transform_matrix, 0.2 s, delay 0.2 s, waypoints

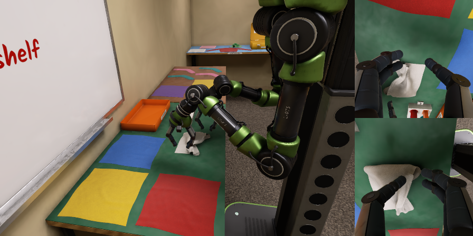R 340 -136 65, 0 0 -100, -100 3 0, 28, tips 0 -23 145, 12 21 147, -12 22 147. L 426 82 101, 0 0 -100, 100 4 0, 40, tips 0 29 145, 12 -28 146, -12 -28 147. Base. Camera 252 822 614, 22 -86 -46, -98 -21 -6
right matrix: -0.028 -1.000 -0.001 0.340 -1.000 0.028 -0.002 -0.136 0.002 0.000 -1.000 0.065; gripper: 0.028; thumb: 0.000 -0.023 0.145; index: 0.012 0.021 0.147; middle: -0.012 0.022 0.147
left matrix: -0.042 0.999 0.002 0.426 0.999 0.042 -0.001 0.082 -0.001 0.002 -1.000 0.101; gripper: 0.040; thumb: 0.000 0.029 0.145; index: 0.012 -0.028 0.146; middle: -0.012 -0.028 0.147
base: 0.000 0.000 0.000

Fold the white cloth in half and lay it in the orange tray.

right matrix: -0.029 -1.000 -0.003 0.398 -1.000 0.029 -0.003 -0.123 0.004 0.003 -1.000 0.091; gripper: 0.038; thumb: 0.000 -0.028 0.146; index: 0.012 0.028 0.147; middle: -0.012 0.028 0.147
left matrix: -0.049 0.999 -0.006 0.426 0.999 0.049 0.002 0.082 0.002 -0.006 -1.000 0.101; index: 0.012 -0.027 0.146
